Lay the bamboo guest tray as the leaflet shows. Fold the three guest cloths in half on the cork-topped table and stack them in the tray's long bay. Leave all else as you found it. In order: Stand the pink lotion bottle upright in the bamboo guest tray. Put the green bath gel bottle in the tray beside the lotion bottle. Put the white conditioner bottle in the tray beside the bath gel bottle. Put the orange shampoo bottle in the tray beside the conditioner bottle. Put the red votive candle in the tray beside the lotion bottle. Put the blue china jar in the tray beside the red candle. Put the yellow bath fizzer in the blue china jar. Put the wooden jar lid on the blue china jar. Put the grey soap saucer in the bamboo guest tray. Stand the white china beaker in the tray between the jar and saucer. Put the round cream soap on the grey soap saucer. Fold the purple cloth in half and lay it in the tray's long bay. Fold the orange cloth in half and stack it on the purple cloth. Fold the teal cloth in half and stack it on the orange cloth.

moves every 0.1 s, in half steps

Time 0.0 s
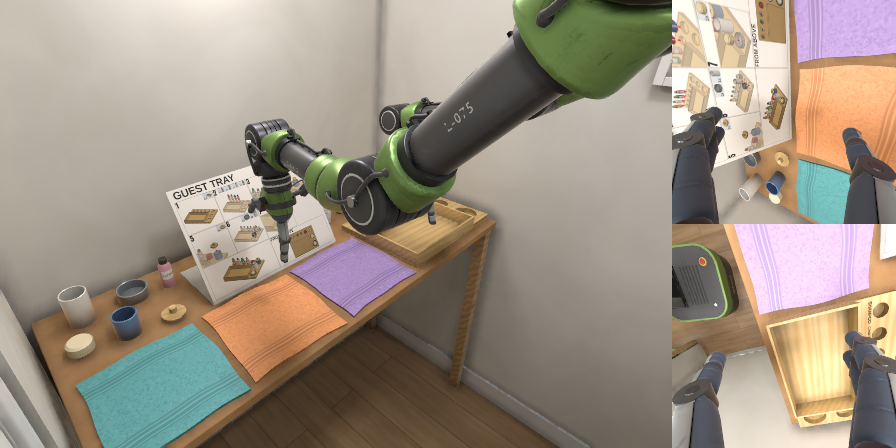C530 R549625490500600500442500582126t500425646i512574647m488574647e593539442 L461619452473588539551548428126t500575645i512426647m488426647e517556372

R504496496t500501500i500499500m500499500 L503498497t500499500i500501500m500501500
R503498497501500501500t500509500i500491500m500491500 L504496499501502501500t500491500i500509500m500509500
R500500500504498504500t500512500i500488500m500488500 L506494500503506503500t500488500i500512500m500512500
R497502503509496508500t500511499i500489499m500489499 L510490501506512503500t500489500i500511500m500511500
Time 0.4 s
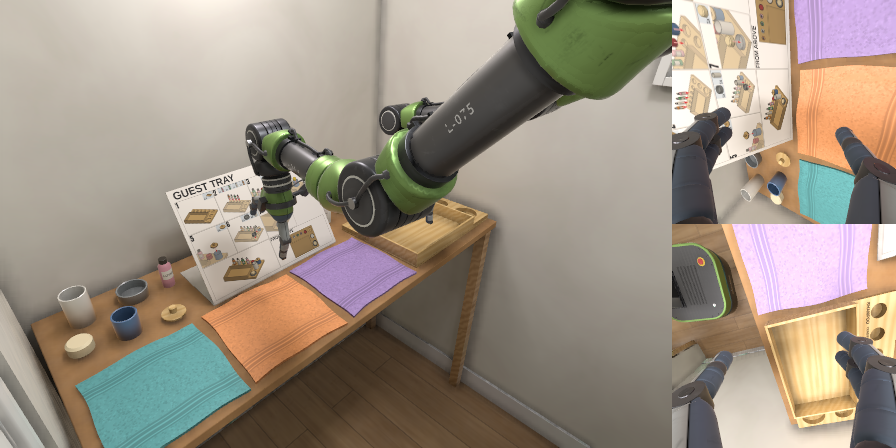C530 R549625491499600501442499581111t500435646i512563647m488563647e593539442 L461619452473587540549549428112t500565646i512436647m488436647e518557371

R497506506513494513500t500510499i500490499m500490499 L513488504507518504500t500489500i500511500m500511500
R496506507516492515500t500511500i500489500m500489500 L518482504509524506500t500489500i500511500m500511500
R494508509517490520500t500512500i500488500m500488500 L521478504510530507500t500489500i500511500m500511500
R494508509519486521500t500512500i500488500m500488500 L525476503511536508500t500489500i500511500m500511500
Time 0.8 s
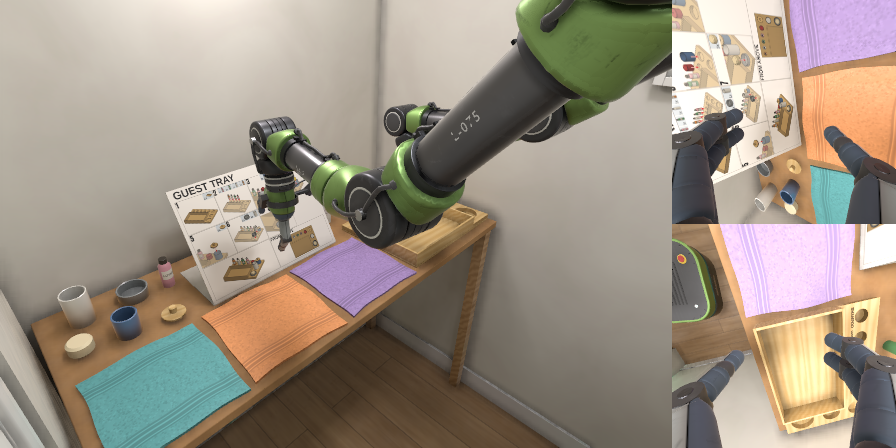C530 R547627492490599509439487578084t500449645i512550647m488550647e597548437 L464616453476584548537554424086t500552646i512449647m488449647e520560369

R497508506523484522500t500512500i500488500m500488500 L528474503513540510500t500489500i500511500m500511500
R500506503523480522500t500512500i500488500m500488500 L533474501513542510500t500489500i500511500m500511500
R504502499526478522500t500504500i500497500m500497500 L535472498511542511500t500494500i500505500m500505500
R508500494524476521500t500514498i500489499m500489499 L537474494510542510500t500492499i500506499m500506499
